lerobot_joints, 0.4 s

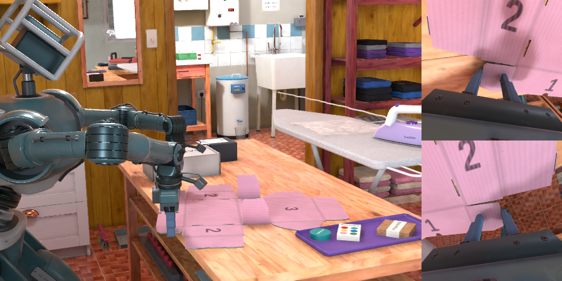R joints 103 45 -114 116 -85 67 -110, 402 -150 19, 0 12 -99, -5 -99 -12, 40. L joints 75 53 -78 111 85 -88 54, 422 198 19, -1 -11 -99, -6 -99 11, 41. Torso joints 270. Base. Camera 411 -1720 577, 6 98 -20, 100 -7 -3
{"right_j1.pos": 103.4, "right_j2.pos": 44.8, "right_j3.pos": -113.8, "right_j4.pos": 115.6, "right_j5.pos": -84.7, "right_j6.pos": 66.9, "right_j7.pos": -109.6, "right_grip.pos": 37, "left_j1.pos": 74.5, "left_j2.pos": 52.7, "left_j3.pos": -78.4, "left_j4.pos": 111.5, "left_j5.pos": 84.9, "left_j6.pos": -87.7, "left_j7.pos": 54.0, "left_grip.pos": 37, "t1.pos": 270.0, "forward.pos": 0.0, "left.pos": 0.0, "turn_left.pos": 0.0}

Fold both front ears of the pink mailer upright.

{"right_j1.pos": 107.4, "right_j2.pos": 42.1, "right_j3.pos": -111.2, "right_j4.pos": 115.1, "right_j5.pos": -79.5, "right_j6.pos": 69.3, "right_j7.pos": -108.5, "right_grip.pos": 36, "left_j1.pos": 78.2, "left_j2.pos": 49.9, "left_j3.pos": -76.1, "left_j4.pos": 112.1, "left_j5.pos": 88.6, "left_j6.pos": -91.4, "left_j7.pos": 57.2, "left_grip.pos": 36, "t1.pos": 270.9, "forward.pos": 0.1, "left.pos": 0.0, "turn_left.pos": 0.0}
